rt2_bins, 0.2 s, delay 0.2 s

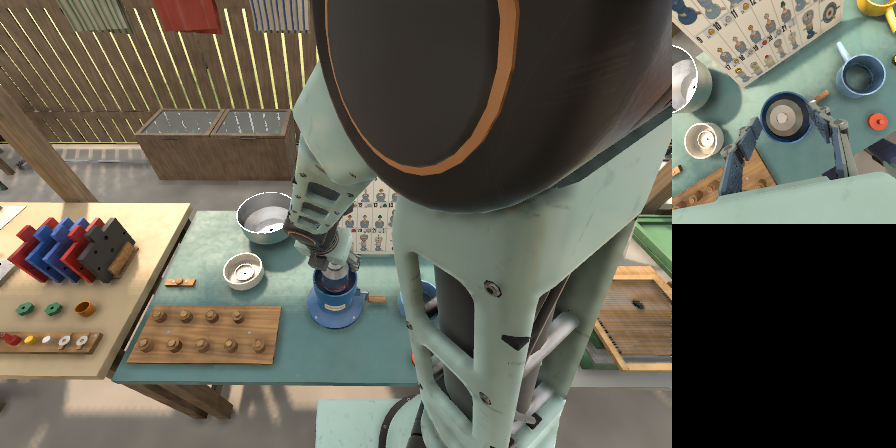R 399 137 213, 38 -14 -91, -33 -94 0, 82. Base. Camera 0 136 766, 69 0 -73, 0 -100 0

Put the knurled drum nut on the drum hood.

0 124 89 120 131 139 130 103 128 128 128
